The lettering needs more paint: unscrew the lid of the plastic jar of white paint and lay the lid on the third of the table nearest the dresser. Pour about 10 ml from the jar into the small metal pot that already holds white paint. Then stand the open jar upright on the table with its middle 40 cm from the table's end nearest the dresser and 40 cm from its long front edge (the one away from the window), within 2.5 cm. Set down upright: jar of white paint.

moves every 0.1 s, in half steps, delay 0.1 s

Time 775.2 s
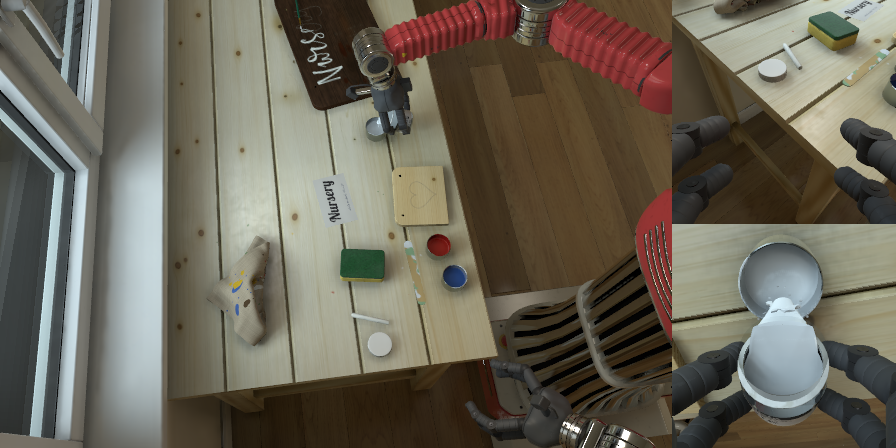C566 R526775440529596498503501600042t519471646i518529646m482529646r482471646e590707454 L559762284431554548557500582072t519544647i518457646m482456647r482544647e663770225

hold
R502496499
R502496499501500502500
R503498501501500513500
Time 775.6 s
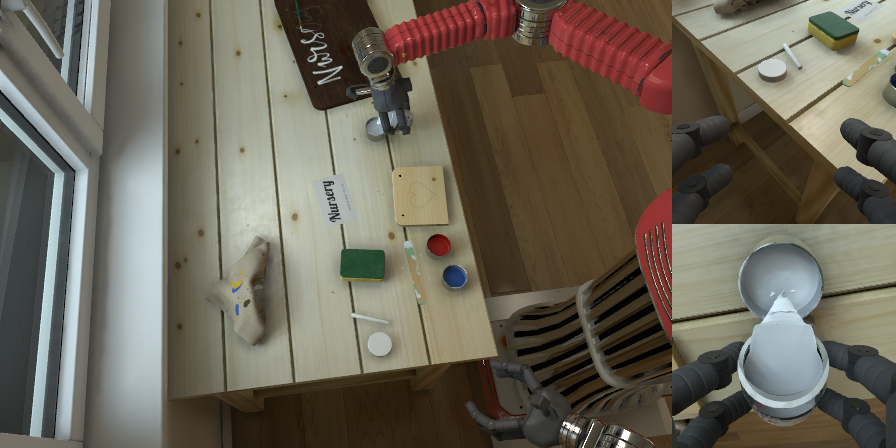C566 R526775440529596498503501600042t519471646i518529646m482529646r482471646e590707454 L559762284431554548557500582072t519544647i518457646m482456647r482544647e663770225

R504500500500500524500
R506500499501500530500
R506500499500500529500
R504498500499500518500
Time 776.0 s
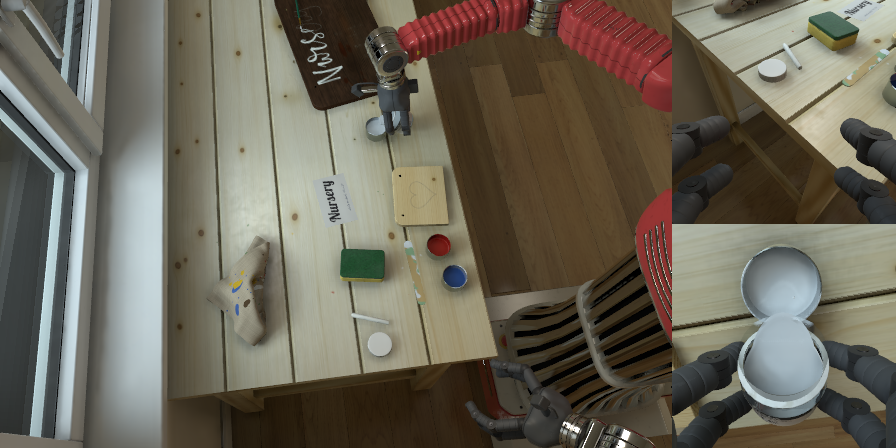C566 R526775440514599499503500600042t519471646i518529646m482529646r482471646e597706460 L559762284431554548557500582072t519544647i518457646m482456647r482544647e663770225

hold
hold
hold
hold
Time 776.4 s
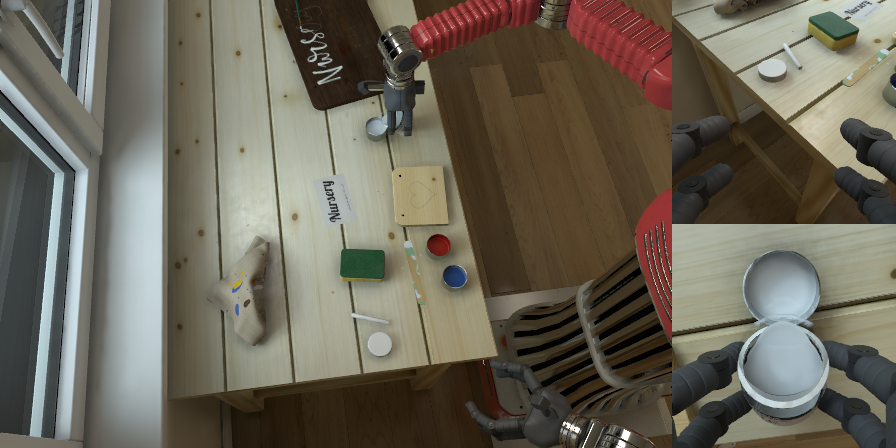C566 R526775440506600499503500600042t519471646i518529646m482529646r482471646e601705463 L559762284431554548557500582072t519544647i518457646m482456647r482544647e663770225

hold
hold
hold
hold
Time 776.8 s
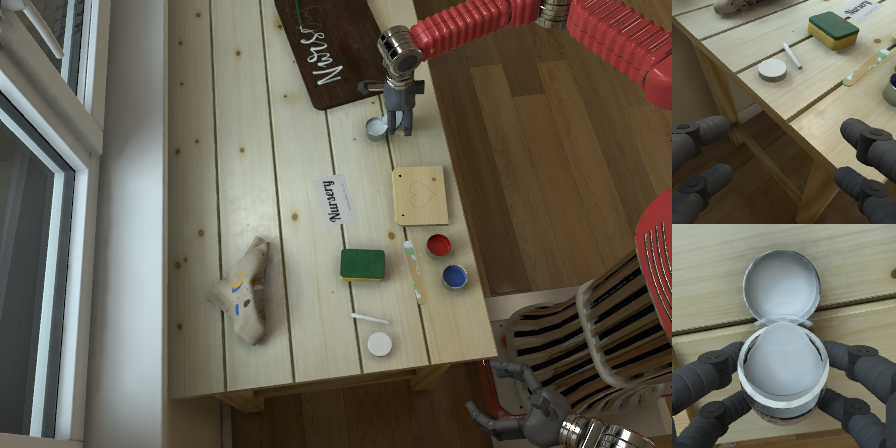C566 R527775440507600499503501600042t519471646i518529646m482529646r482471646e601705463 L559762284431554548557500582072t519544647i518457646m482456647r482544647e663770225

hold
hold
R502490499500500509500
R502484499500500520500
